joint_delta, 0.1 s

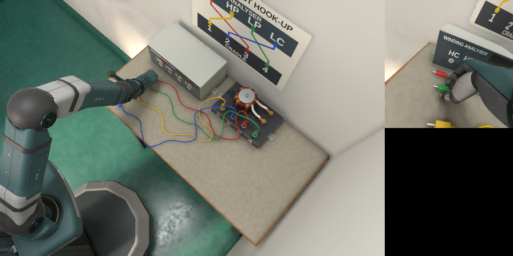R joints -26 37 111 -12 31, 584 287 16, 2 35 -94, 100 3 3, 12, tips 14 28 124, 15 66 125, 6 44 74. Torso joints 555. Camera 427 -318 1087, 18 30 -94, 84 -54 -2

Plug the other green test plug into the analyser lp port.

R500502500496500495t501505500i500495500m500500500
